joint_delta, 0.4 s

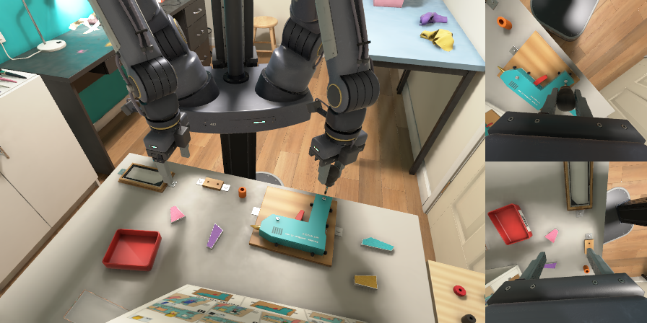R joints -10 28 0 122 -33 38 -32, 371 -160 149, 0 0 -100, -94 35 0, 80. L joints -40 44 -50 114 19 36 6, 416 203 132, -1 2 -100, -37 93 2, 31. Torso joints 557. Base. Camera 850 -16 616, -72 2 -70, 6 100 -2

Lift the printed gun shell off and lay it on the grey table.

R499500499501499499501500 L516485524501460494423469 B500500500
